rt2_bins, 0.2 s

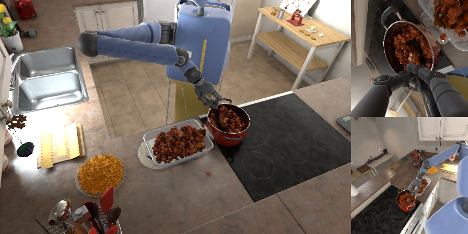R 474 178 186, -13 60 -79, -21 -80 -56, 0, tips 0 4 172, 15 1 177, -15 5 178. Base. Camera 1519 129 1093, -69 -12 -71, -21 98 4

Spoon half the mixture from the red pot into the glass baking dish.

0 128 128 118 148 134 122 255 128 128 128 128 128 128 128 128 128 128 128 128
